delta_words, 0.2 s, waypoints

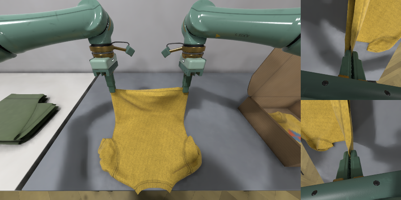R 138 250 313, 2 98 -18, -1 18 98, 3. L -149 247 310, 1 98 -17, 2 -17 -98, 2. Base. Head 0 45. Camera 425, 0 71 71, 100 0 0

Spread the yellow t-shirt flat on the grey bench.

R down 16 away 14 tipaway 0 close 2 L down 16 away 15 tipaway 0 close 2 B500500500 E500500
